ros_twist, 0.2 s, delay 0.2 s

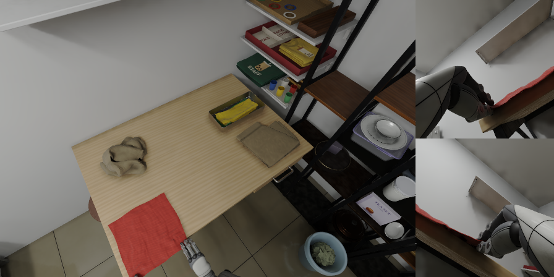R 556 -127 13, 97 -3 -24, 24 -1 97, 0, tips 17 43 135, 26 53 135, 6 53 137, -11 51 131. L 563 112 13, 97 -2 -24, -24 1 -97, 0, tips 17 -39 135, 26 -52 135, 7 -53 136, -12 -52 131. Base. Camera 379 -106 1087, 45 -34 -83, -59 -81 2

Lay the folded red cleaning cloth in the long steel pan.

right_twist: {linear: {x: 0.023, y: 0.001, z: 0.089}, angular: {x: 0.00, y: 0.33, z: -0.01}}
right_gripper: {position: 0.000}
right_thumb: {thumb_x: 0.000, thumb_y: 0.000, thumb_z: 0.000}
right_index: {index_x: 0.000, index_y: 0.000, index_z: 0.000}
right_middle: {middle_x: 0.000, middle_y: 0.000, middle_z: 0.000}
right_ring: {ring_x: 0.000, ring_y: 0.000, ring_z: 0.000}
left_twist: {linear: {x: 0.021, y: -0.004, z: 0.089}, angular: {x: 0.01, y: 0.36, z: 0.00}}
left_gripper: {position: 0.000}
left_thumb: {thumb_x: 0.000, thumb_y: 0.000, thumb_z: 0.000}
left_index: {index_x: 0.000, index_y: 0.000, index_z: 0.000}
left_middle: {middle_x: 0.000, middle_y: 0.000, middle_z: 0.000}
left_ring: {ring_x: 0.000, ring_y: 0.000, ring_z: 0.000}
cmd_vel: {linear: {x: 0.000, y: 0.000}, angular: {z: 0.00}}
